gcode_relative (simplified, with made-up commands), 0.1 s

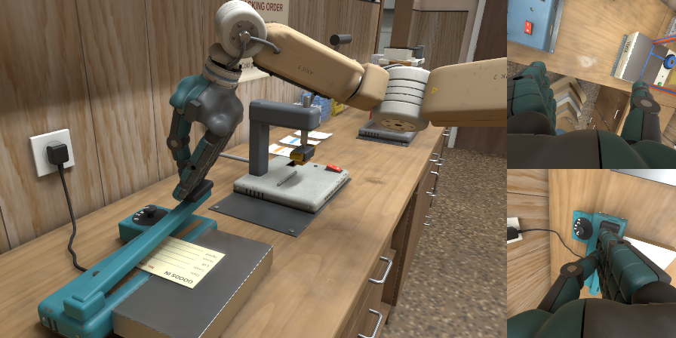R 558 -624 181, 35 -23 -91, -79 45 -41, 0, tips 0 12 181, 43 24 197, 14 24 197, -14 24 197, -43 24 197. L 304 344 431, 33 13 -93, 86 -44 25, 156, tips 0 97 180, 43 -93 183, 14 -93 183, -14 -93 183, -43 -93 183. Camera 589 34 433, -23 -90 -37, -97 24 2

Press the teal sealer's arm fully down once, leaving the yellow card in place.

T1 G91 G1 X-1.1 Y-1.1 Z-9.0
T1 M100 (index) 0.0 -1.0 -0.5
T2 G91 G1 X0.0 Y0.1 Z0.0
